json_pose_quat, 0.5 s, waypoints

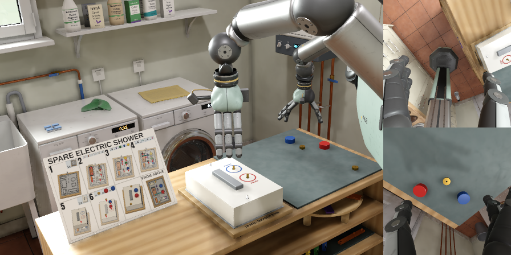R 141 -842 155, 0 0 -100, 98 -19 0, 126, tips 0 -75 145, 23 102 130, 0 73 147, -23 102 129. L 483 -29 439, 0 0 -100, 0 -100 0, 126, tips 0 76 145, 23 -74 147, 0 -74 147, -23 -74 147. Base. Camera 494 999 903, 7 -92 -38, -100 -5 -6
{"right": {"position": [0.141, -0.842, 0.155], "rotation": [0.002, 0.772, 0.635, -0.001], "gripper": 0.126, "thumb": [0.000, -0.075, 0.145], "index": [0.023, 0.102, 0.130], "middle": [0.000, 0.073, 0.147], "ring": [-0.023, 0.102, 0.129]}, "left": {"position": [0.483, -0.029, 0.439], "rotation": [0.001, -1.000, 0.000, 0.001], "gripper": 0.126, "thumb": [0.000, 0.076, 0.145], "index": [0.023, -0.074, 0.147], "middle": [0.000, -0.074, 0.147], "ring": [-0.023, -0.074, 0.147]}, "base": [0.000, 0.000, 0.000]}

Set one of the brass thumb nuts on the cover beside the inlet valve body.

{"right": {"position": [0.143, -0.839, 0.105], "rotation": [0.015, 0.845, 0.535, 0.008], "thumb": [0.000, -0.072, 0.145], "index": [0.023, 0.103, 0.129], "middle": [0.000, 0.070, 0.146], "ring": [-0.023, 0.103, 0.129]}, "left": {"position": [0.483, -0.029, 0.440]}}
